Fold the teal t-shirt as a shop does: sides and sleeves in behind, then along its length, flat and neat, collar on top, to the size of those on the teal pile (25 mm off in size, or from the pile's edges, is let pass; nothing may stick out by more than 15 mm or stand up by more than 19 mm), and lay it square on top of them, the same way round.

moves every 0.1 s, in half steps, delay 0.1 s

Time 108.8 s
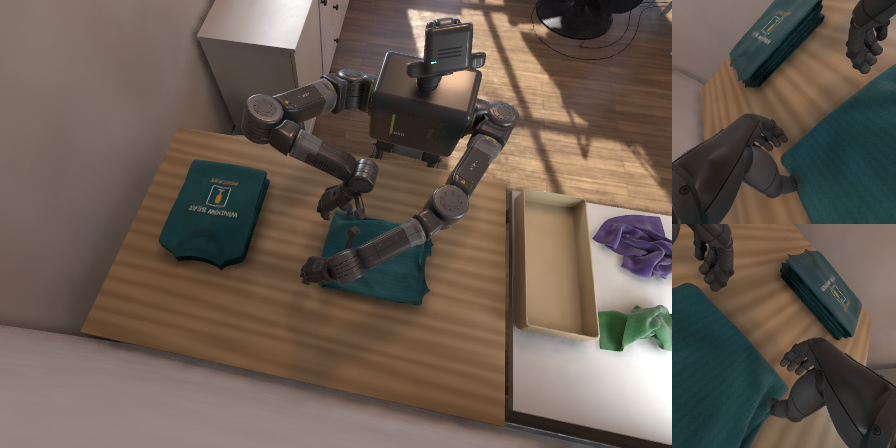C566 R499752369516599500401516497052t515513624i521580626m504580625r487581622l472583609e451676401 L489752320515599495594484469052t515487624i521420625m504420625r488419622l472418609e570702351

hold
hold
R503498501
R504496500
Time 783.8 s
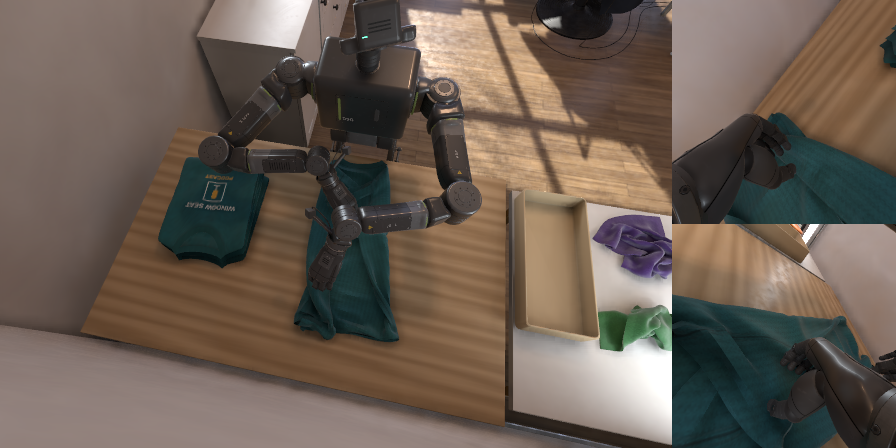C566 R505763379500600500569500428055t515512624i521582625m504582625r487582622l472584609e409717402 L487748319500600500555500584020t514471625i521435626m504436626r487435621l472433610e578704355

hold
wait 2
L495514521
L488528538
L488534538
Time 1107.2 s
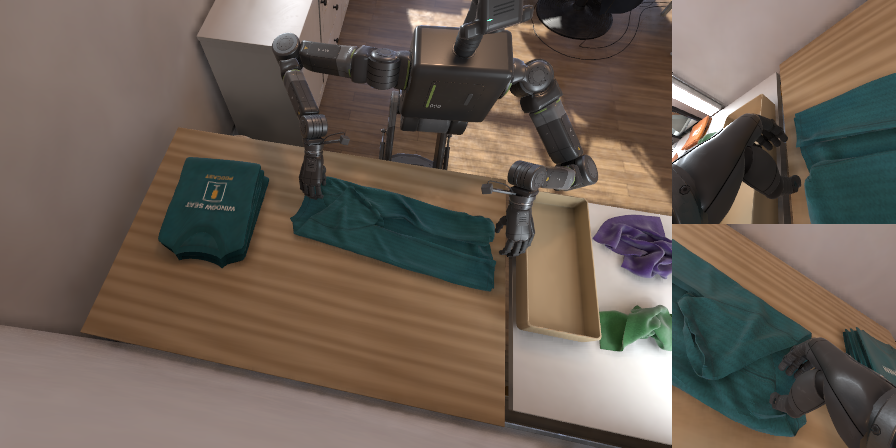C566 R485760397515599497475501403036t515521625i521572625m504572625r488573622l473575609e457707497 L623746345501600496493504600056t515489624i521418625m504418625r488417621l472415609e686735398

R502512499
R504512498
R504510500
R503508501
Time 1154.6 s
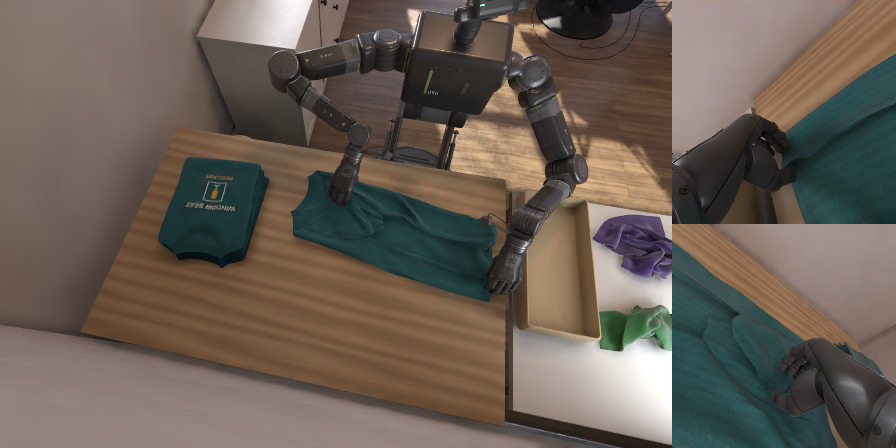C566 R506759388494599485461484409030t515524625i521570625m504569626r487570622l473571609e457697465 L615761318495599484531517594030t515476625i521430625m504430626r488430622l473428609e681737401

R505496509504500498500 L504498507
R503496510505500497500 L504498507502500499500
R503496510505500497500 L503498510
R504498512507500496500 L503496510504500498500
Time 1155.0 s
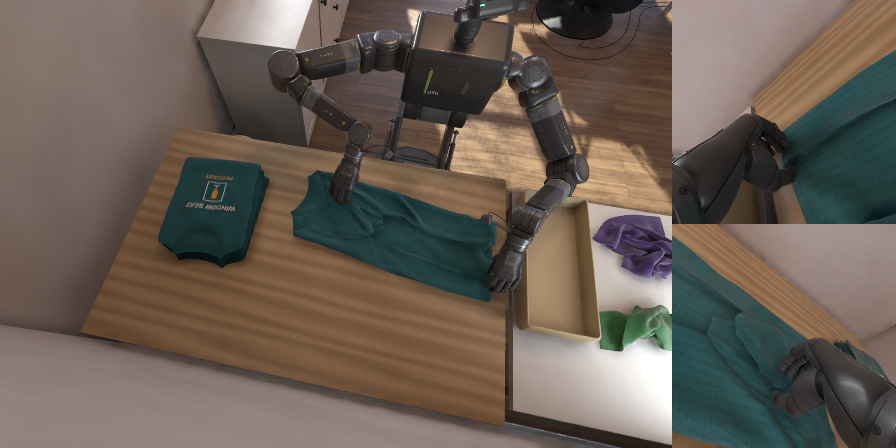C566 R507759390495599489461488409030t515524624i521570625m504569626r487570622l473571609e457697465 L616761320495599485531515594030t515476625i521430625m504430626r488430622l473428609e682737401

R504498512509500495500 L503496510504500500500
R507498512510500497500 L503494510504500500500
R507496512508500498500 L505496509504500498500
R505496513507500496500 L505496509504500498500
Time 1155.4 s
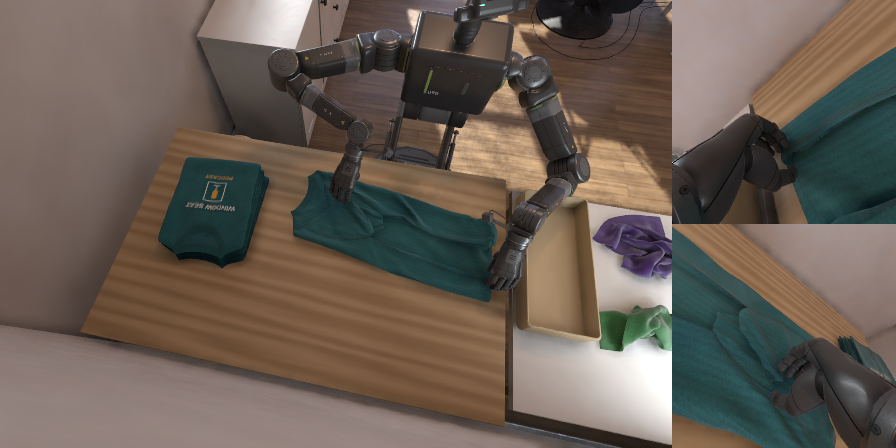C566 R508759392498600495461494408030t515524624i521570625m504569626r487570622l473571609e457696466 L616761321496599488531512594030t515476625i521430625m504430626r488430622l473428609e682737401

R505496513509500495500 L503496510
R504496512510500497500 L503494510504500498500
R504494507508500498500 L503494510
R503494505505500497500 L503492510504498500500
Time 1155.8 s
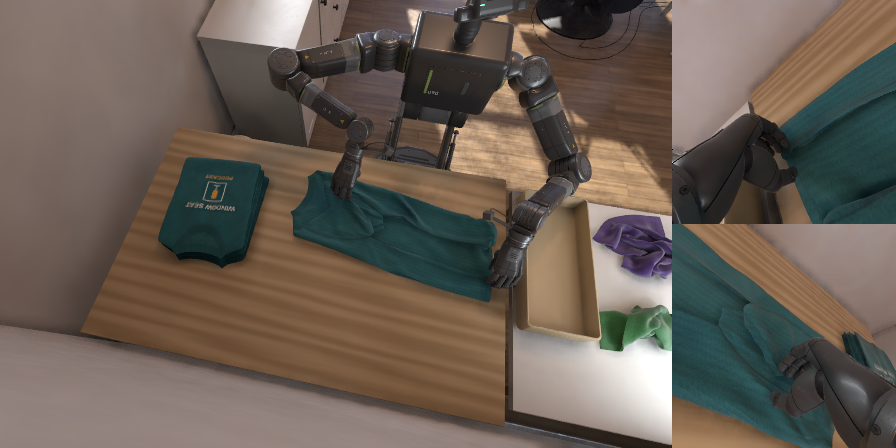C566 R509759395500600501461501408030t515524624i521570625m504569626r487570622l473571609e457695466 L617760323497600491531510594030t515476625i521430625m504430626r488430622l473428609e683736401

R503490505504498498500e499490503 L503488510504496500500
R501484506e501484502 L502484508502496499500
R501478506502498499500e500488504 L502480508502494499500
R503474505502498499500 L502476508504494498500
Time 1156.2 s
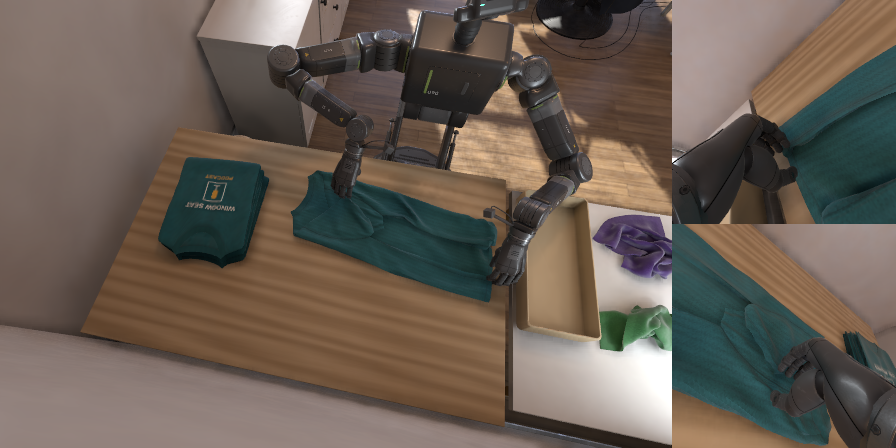C566 R509756396502600504462504408030t515524624i521570625m504569626r487570622l473571609e457693466 L618758325498600493528507596030t515476625i521430625m504430626r488430622l473428609e683735401

R502470504502496499500 L501470506502494499500
R502472504 L502474508503496501500
R501480502 L503482505
L501492502500498500500
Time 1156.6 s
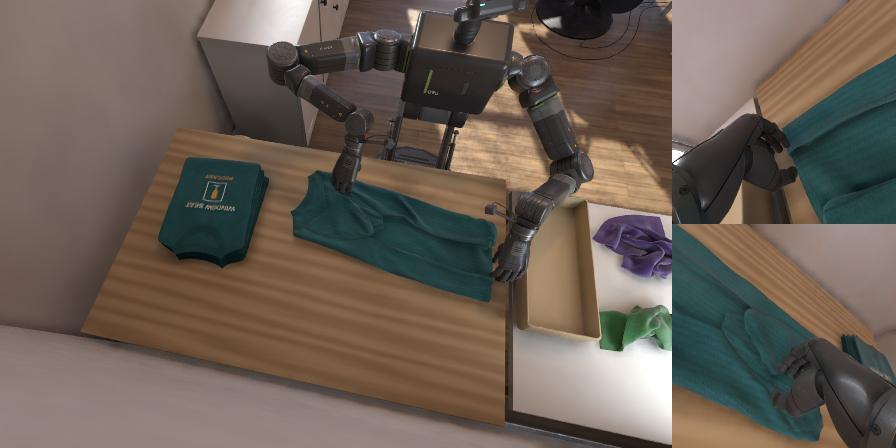C566 R509750396502600505464505407030t515524624i521570625m504569626r487570622l473571609e457691468 L618753326498600495525505597030t515476625i521430625m504430626r488430622l473428609e682733399

L501498502
hold
R502496499500498500500t500497500i500502500m500503500r500503500l500503500 L500496504t500502500i500498500m500498500r500497500l500498500
R507488492500492500500t500492500i500508500m500508500r500508500l500508500 L497492520502494499500t500508500i500492500m500492500r500492500l500492500
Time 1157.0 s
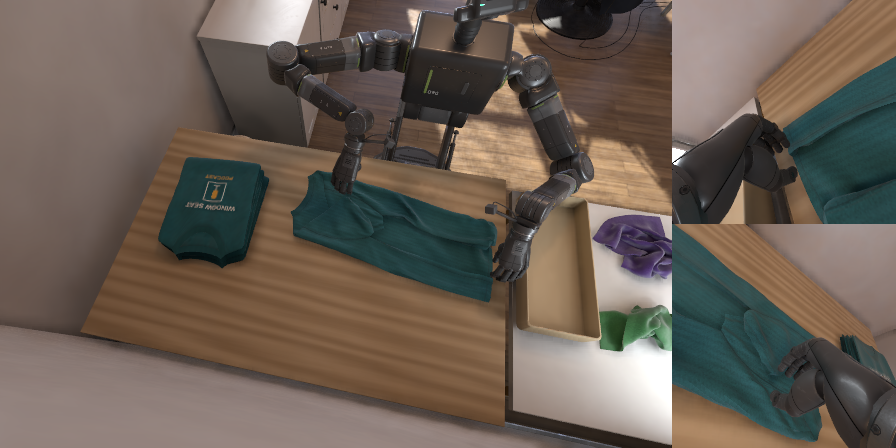C566 R509750396502600505464505407030t515524624i521570625m504569626r487570622l473572609e457691468 L618753326499600495525505597030t515476625i521430625m504430626r488430622l473428609e682733399

R513480482498484501500l500508500 L494486535502486499500t500513500i500488500m500488500r500488500l500490500
R516478475498480501500 L490484541502484499500i500490500r500490500l500492500
R518476475497480499500 L491484543503484501500l500495500
R518476475497480499500 L492484540503484501500l500497500
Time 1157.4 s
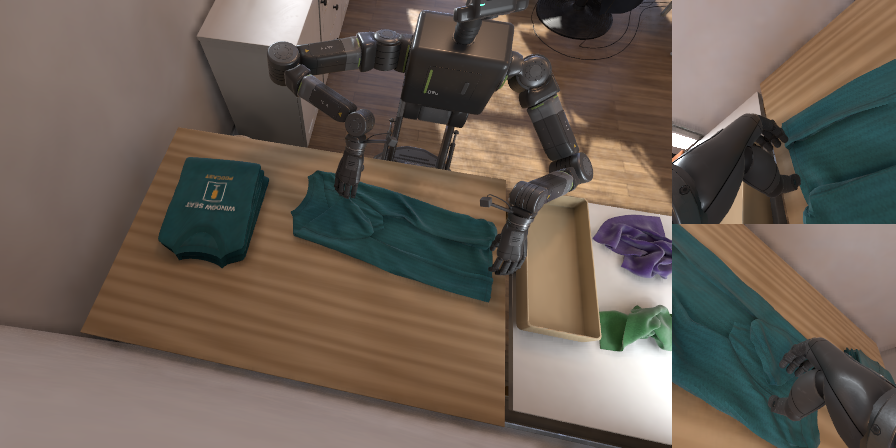C566 R512747392501600505475505403045t515517624i521577626m504577626r487577622l473580609e457690466 L616750333499600496515504599054t515488625i521419626m504419626r488418622l473418609e682734399

R520478474496480500500 L492484540503484501500e494496494
R520482474496482502500 L493486538502484499500
R524482472498482501500 L495488537502484499500
R525482471497480499500e512484476 L492488536503484501500
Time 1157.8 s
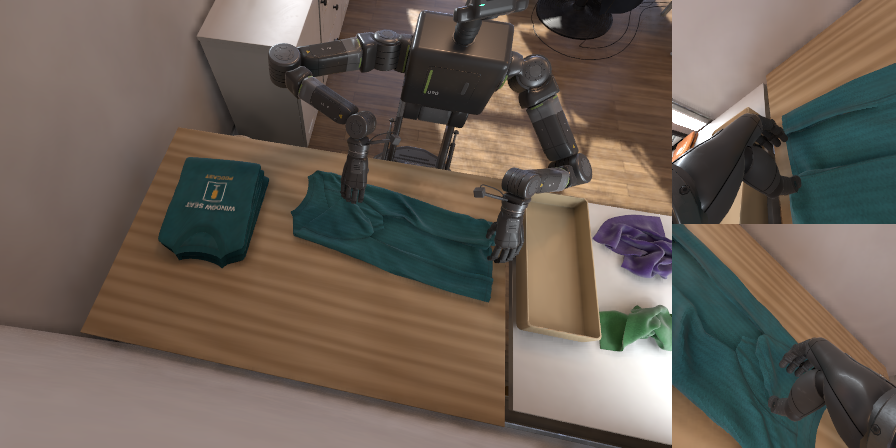C566 R516743385500600503489503401046t515516624i521577626m504577626r487578622l473580609e459688462 L614747342500600497503503600056t515489625i521418626m504418626r488417622l473416609e681734399

R525486471497480499500e512488476 L494488535504484500500
R525488471498480501500 L494490535504484498500
R527490470498480501500 L493492533502486499500e490492489
R526492468497480499500 L494494531502486499500e498482488
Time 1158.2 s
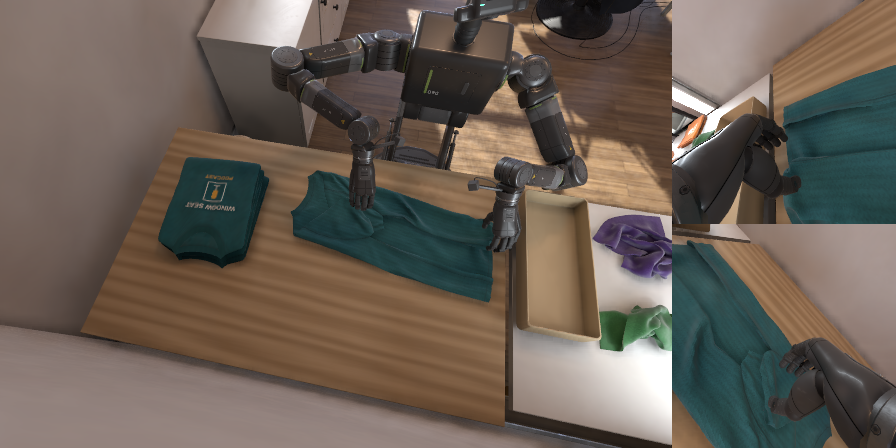C566 R522740378500600502504502400046t515516624i521578626m504577626r487578622l473580609e461686456 L613746349500600499491501600056t515489625i521418626m504418626r488417622l473416609e677734397

R528496467497478499500 L495494530502484499500e501476488
R531498465497476499500 L495494530503486501500e499478489
R533498460498474501500 L495494530501488502500e499478489
R534498457500476500500 L493496529500488500500e503464485
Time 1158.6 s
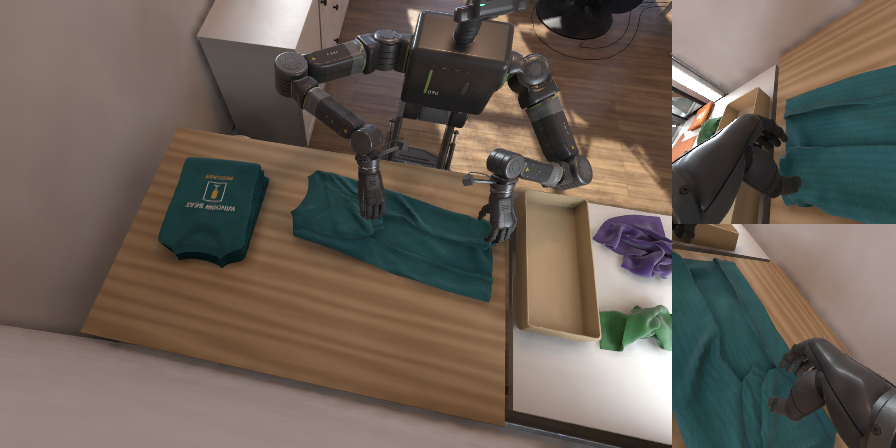C566 R529740369500600500524500403046t515516624i521578626m504577626r487578622l473580609e466686447 L611745356500600500479500598056t515489625i521418626m504418626r488417622l473416609e677729394

R537498455500476500500 L494496528500488500500e509444482
R539498454500474500500 L494494528500488500500e509438482
R541496453499474498500 L494496528500486500500e502442483
R543496452497474499500 L494496528502486499500e499446485
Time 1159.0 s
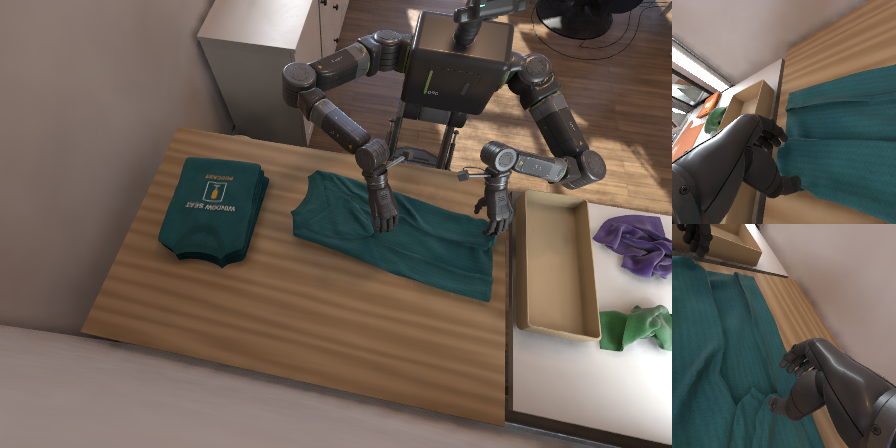C566 R537740359500600501542501409046t515516624i521578626m504577626r487578622l473580609e473686438 L610744362500600499470501595056t515489625i521418626m504418626r488417622l473416609e678717390

R541498453498474501500 L496496527503488501500e495450487
R541498453500474500500 L495496525501488502500e493452488
R544498454499474498500 L496496522500486500500e492454489
R544498459497474499500 L495496521500486500500e488458490
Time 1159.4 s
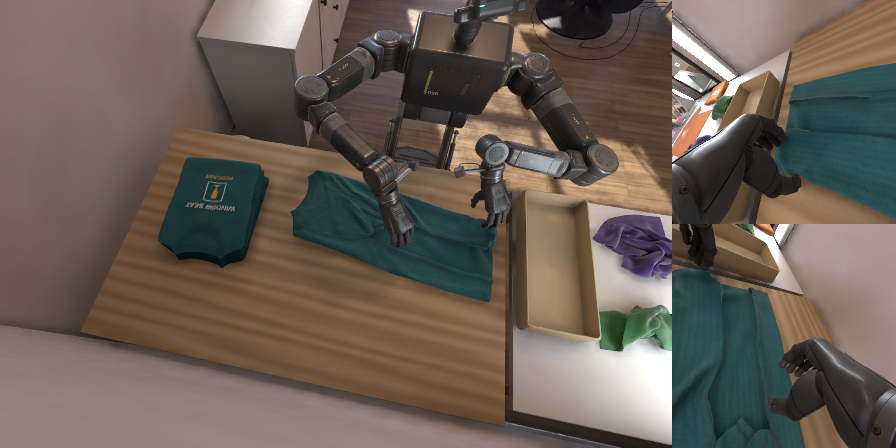C566 R545740349500600501557501418046t515516624i521578626m504577626r487578622l473580609e479688430 L609744366500600500462500592056t515489625i521418626m504418626r488417622l473416609e678709388

R546498462498474501500 L497496520500488500500e485462492
R543498466500474500500 L496498518500488500500e486468491
R542496469500474500500 L497496515500488500500e487470493
R540498477498476501500 L499496512502488499500e488476495
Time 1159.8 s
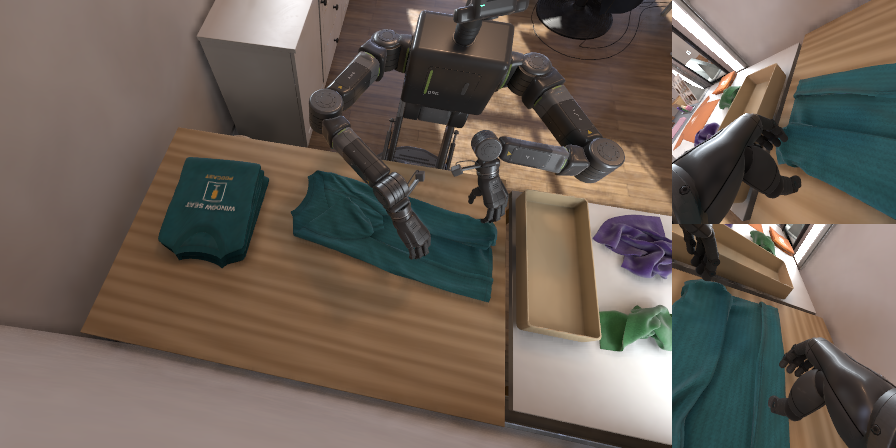C566 R555740341500600501572501431046t515516624i521578626m504577626r487578622l473580609e490691421 L608744370500600500453500588056t515489625i521418626m504418626r488417622l473416609e675700387

R542498480497478499500 L499496512500490500500e491480496
R541502483499482498500 L498498510500494500500e492486498
R538500482500484500500 L498498510500496500500e490486498
R538500482498484501500 L498498510500496500500e490486498
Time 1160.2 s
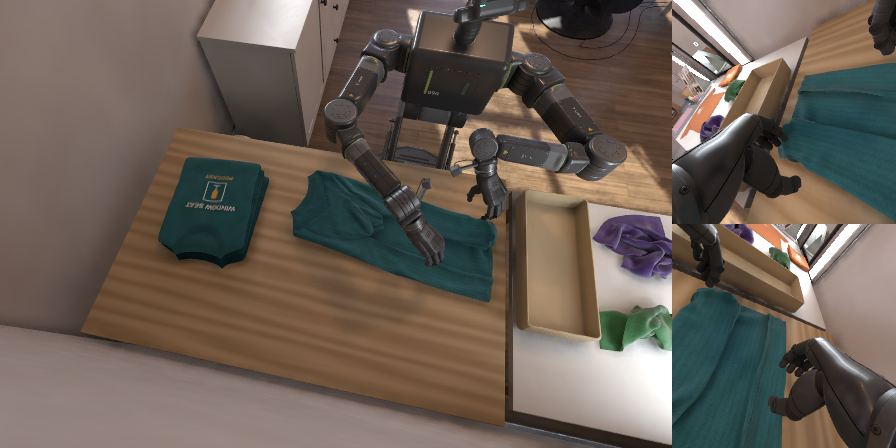C566 R564740336500600500582500443046t515516624i521578626m504577626r487578622l473580609e501694415 L608744372500600500447500585056t515489625i521418626m504418626r488417622l473416609e673696386

R540504486500484500500 L498498510500496500500e490486498
R538504487500484500500 L498496508500494500500e492486498
R537504485498484501500 Le493484499
R535506486498484501500 L498498505500496500500
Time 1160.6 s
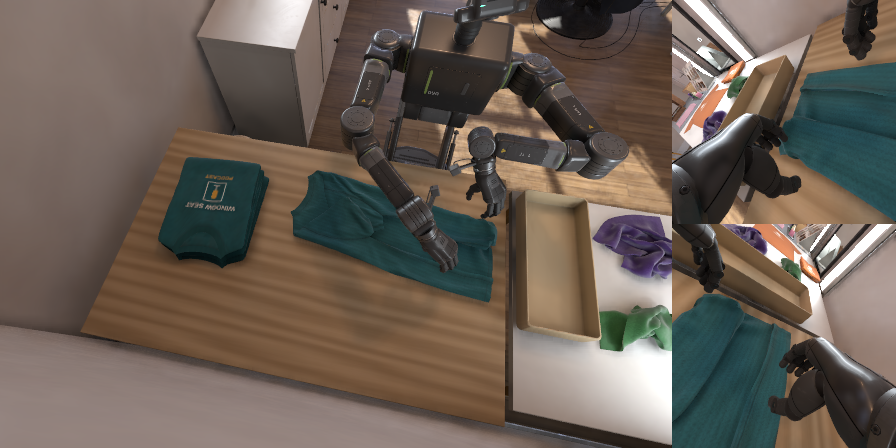C566 R572742332500600500588500453046t515516624i521578626m504577626r487578622l473580609e512696410 L608744373500600500444500583056t515489625i521418626m504418626r488417622l473416609e672693385

R536504488500484500500 L498498505500494500500e493484499
R537508489500484500500 L499500507500494500500e493482499
R535506493499484498500 L498496505500496500500e496482500
R521502498
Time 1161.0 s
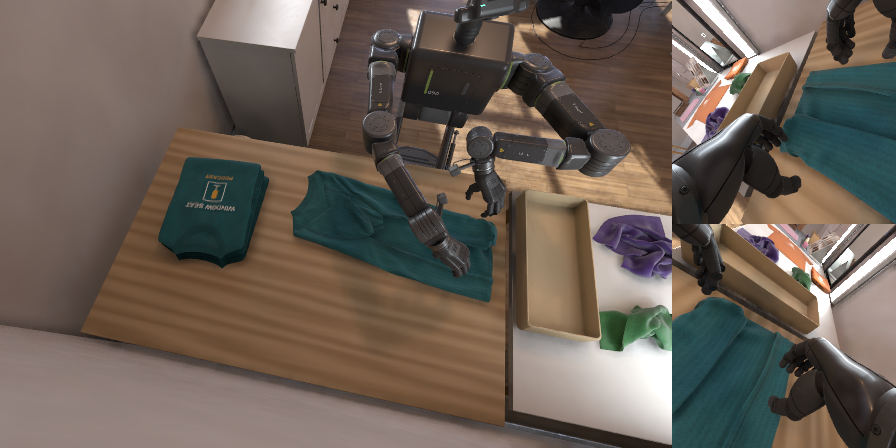C566 R580743329500600500593500464046t515516624i521578626m504577626r487578622l473580609e528697407 L608744374500600500441500581056t515489625i521418626m504418626r488417622l473416609e670689385

R505498502
R497498504498500501500 L498498501
hold
R497498504
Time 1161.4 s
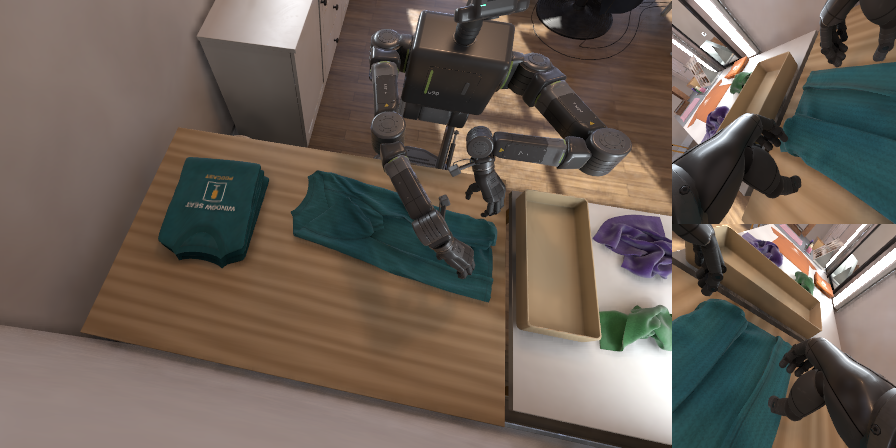C566 R582744328500600500594500467046t515516624i521578626m504577626r487578622l473580609e534697407 L608744374500600500441500581056t515489625i521418626m504418626r488417622l473416609e670688385

hold
hold
L497498504
R497496506
L497498504
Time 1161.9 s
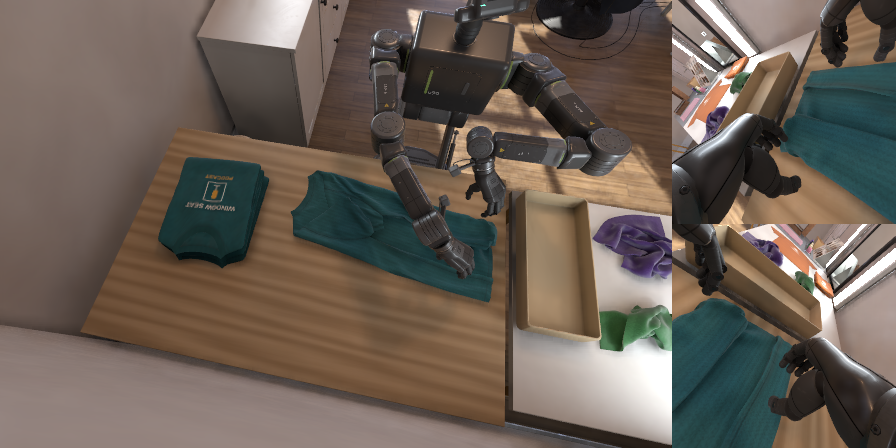C566 R582744328500600500594500467046t515516624i521578626m504577626r487578622l473580609e534697407 L608744374500600500441500580056t515489625i521418626m504418626r488417622l473416609e670688385

hold
hold
hold
B503499505
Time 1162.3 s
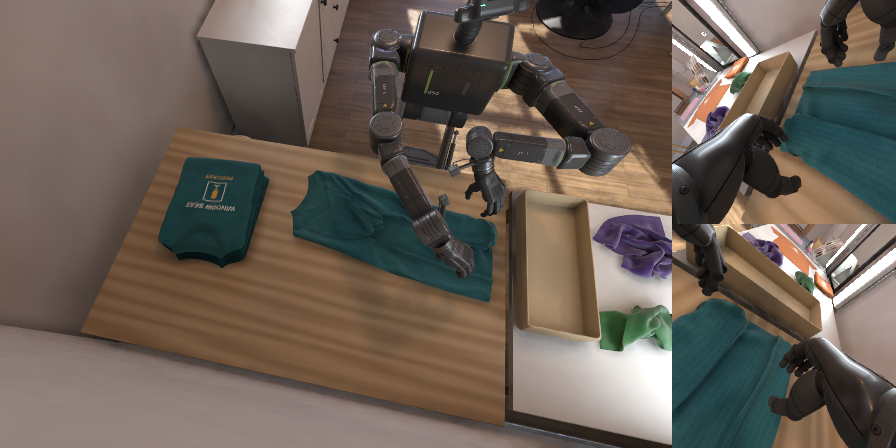C566 R582744329500600500594500467046t515516624i521578626m504577626r487578622l473580609e532697407 L608744374500600500441500581056t515489625i521418626m504418626r488417622l473416609e670688385

B512497518
B524493536
B534491551
B540490558
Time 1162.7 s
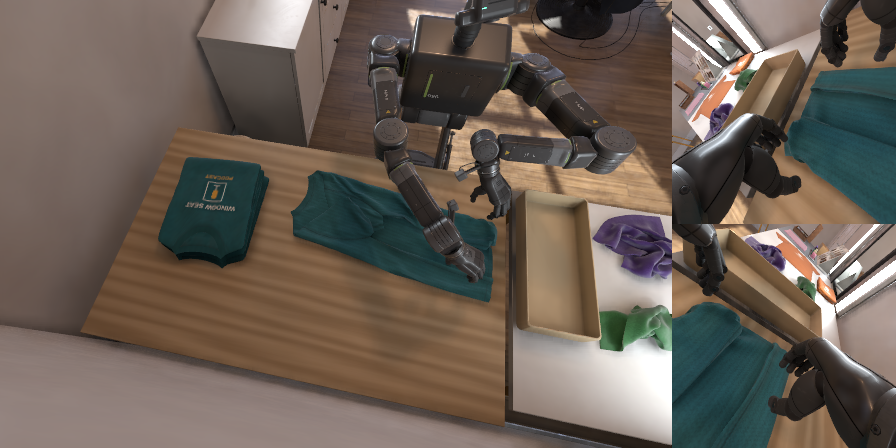C566 R590743323500600499597500474046t515516624i521578626m504577626r487578622l473580609e535697399 L613744370500600500435500576056t515489625i521418626m504418626r488417622l473416609e673688385

B541490559
B536491553
B525493539
B513496521
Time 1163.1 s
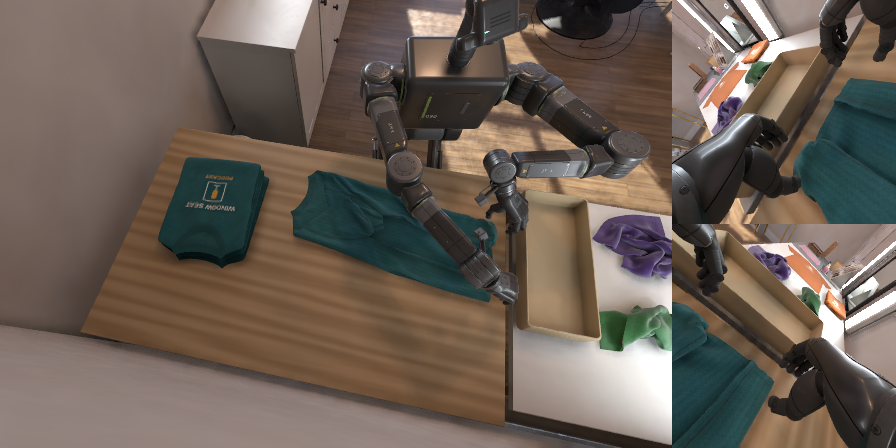C566 R610744308500600500600500490046t515516624i521578626m504577626r487578622l473580609e543697375 L625744358500600500423500564056t515489625i521418626m504418626r488417622l473416609e681689384

hold
hold
R497498506500500500500
hold
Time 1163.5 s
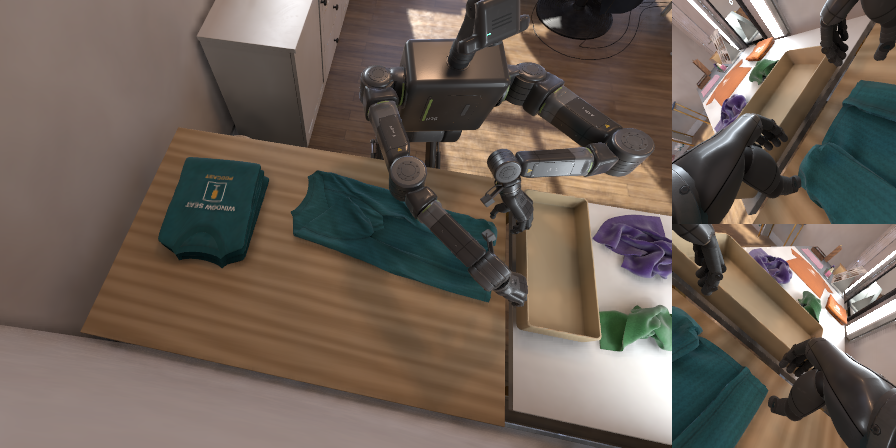C566 R613743308500600499600500492046t515516624i521578626m504577626r487578622l473580609e544697370 L626743359500600500422500562056t515489625i521418626m504418626r488417622l473416609e683688385

hold
hold
hold
hold
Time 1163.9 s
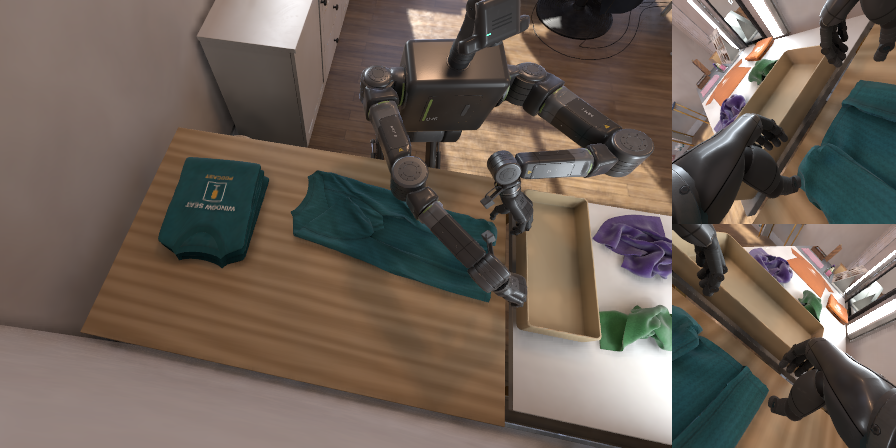C566 R613744307500600500600500492046t515516624i521578626m504577626r487578622l473580609e545697370 L626744358500600500422500562056t515489625i521418626m504418626r488417622l473416609e683688385

R500502504500502500500 L499504503
R500510504501502502500 L499510503501498502500e501494502
R502516504500504504500 L500514504504496503500e501490502
R502516504500504504500 L502516504502496504500e506492503
